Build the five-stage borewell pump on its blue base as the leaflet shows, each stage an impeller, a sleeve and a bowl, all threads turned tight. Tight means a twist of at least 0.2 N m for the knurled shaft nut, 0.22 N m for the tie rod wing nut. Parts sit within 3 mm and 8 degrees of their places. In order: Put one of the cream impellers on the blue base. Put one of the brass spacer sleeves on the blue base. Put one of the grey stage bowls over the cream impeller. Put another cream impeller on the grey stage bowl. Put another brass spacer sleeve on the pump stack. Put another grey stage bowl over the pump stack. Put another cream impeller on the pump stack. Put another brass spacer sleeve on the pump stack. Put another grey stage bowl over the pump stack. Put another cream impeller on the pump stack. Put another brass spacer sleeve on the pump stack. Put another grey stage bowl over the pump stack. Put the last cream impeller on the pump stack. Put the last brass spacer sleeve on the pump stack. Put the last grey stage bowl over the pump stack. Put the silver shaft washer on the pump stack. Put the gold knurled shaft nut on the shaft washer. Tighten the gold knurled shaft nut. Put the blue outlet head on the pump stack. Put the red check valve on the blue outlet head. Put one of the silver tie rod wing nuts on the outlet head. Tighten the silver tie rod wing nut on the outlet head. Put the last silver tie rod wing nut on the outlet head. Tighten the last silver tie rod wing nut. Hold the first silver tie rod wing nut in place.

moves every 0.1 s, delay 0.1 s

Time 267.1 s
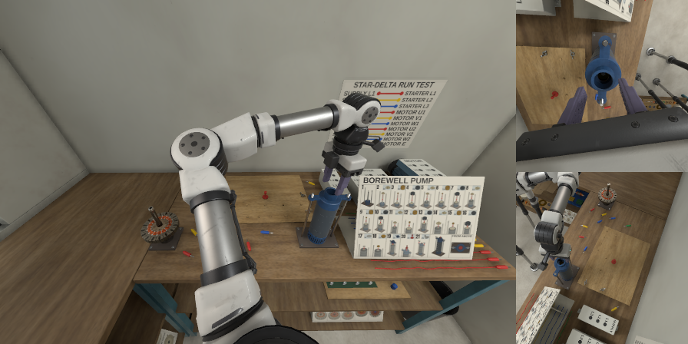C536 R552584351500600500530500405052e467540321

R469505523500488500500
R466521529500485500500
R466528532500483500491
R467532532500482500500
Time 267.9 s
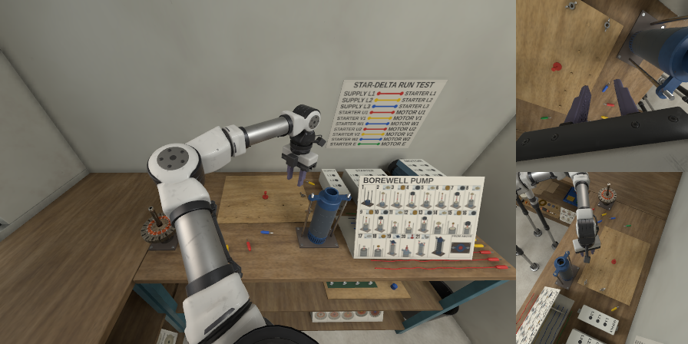C536 R528601373500600499566499425031e456548319

R472534534501482500500
R474535534500482500500
R476536534501482500500
R476537534501482500500
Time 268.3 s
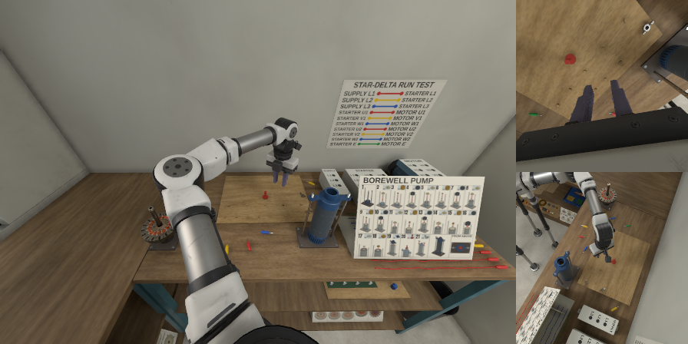C536 R518615387500600499583499444028e455555321

R477538533501484500500
R479540531500487500500
R483540528500490500500
R488534521
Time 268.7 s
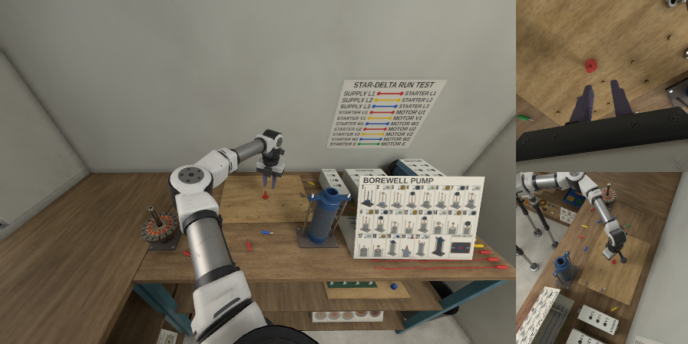C536 R509631400500600499593499463028e457564324

R493524513501498501500
R497511506
hold
hold
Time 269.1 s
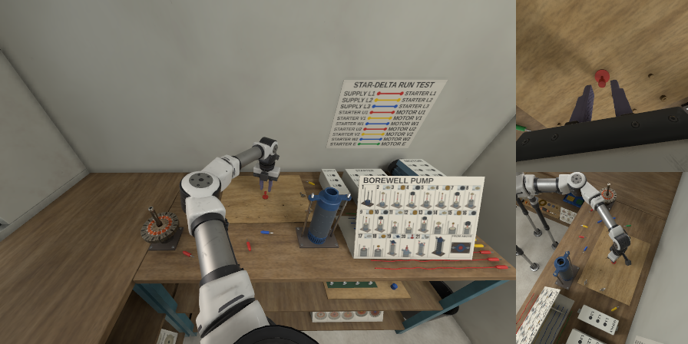C536 R506640404499600500594500466028e460571327

hold
hold
R499507499
R499514499500500499500
R499517499
